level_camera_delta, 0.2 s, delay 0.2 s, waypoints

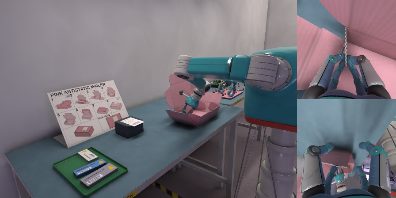R 523 362 1354, -44 87 -22, 10 -19 -98, 80, tips 0 -47 123, 46 0 123, 0 46 123, -46 0 123. L 203 433 1161, -48 86 16, -30 -33 90, 1, tips 0 6 122, 9 0 124, 0 -9 122, -6 0 122. Base. Camera 1282, -1 27 96, 100 5 0

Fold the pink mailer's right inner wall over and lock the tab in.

R521511493502500504501t500500501i500500500m500500500r500500500 L499501500500500500499t498482488i481499488m493529476r526499479 B500500500
